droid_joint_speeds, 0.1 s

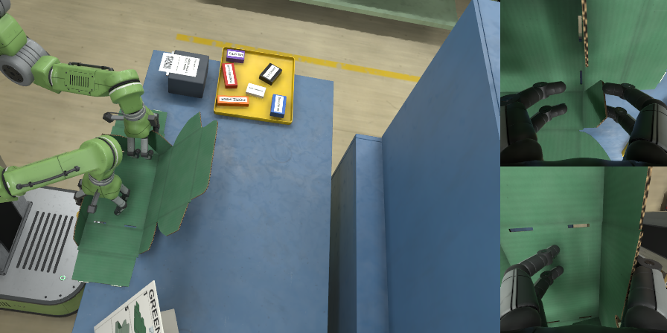R joints -23 -23 38 89 128 141 -30, 346 -72 841, -10 0 -99, -99 1 10, 70, tips 19 -43 146, 18 43 146, -18 44 147, -18 -42 145. L joints -16 -18 30 98 132 126 60, 429 111 872, 18 1 -98, 1 100 1, 48, tips 18 32 130, 18 -32 130, -18 -32 131, -18 31 130. Torso joints 774. Base. Camera 641 -627 2064, 6 52 -85, 99 11 13

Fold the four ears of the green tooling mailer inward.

[0.00, 0.00, 0.00, 0.00, 0.00, 0.00, 0.00, 0.44, 0.000, 0.000, 0.000, 0.000, 0.000, 0.000, 0.000, 0.000, 0.000, 0.000, 0.000, 0.000, 0.00, 0.00, 0.00, 0.00, 0.00, 0.00, 0.00, 0.64, 0.000, 0.000, 0.000, 0.000, 0.000, 0.000, 0.000, 0.000, 0.000, 0.000, 0.017, 0.002, 0.000, 0.000, 0.000, 0.00]
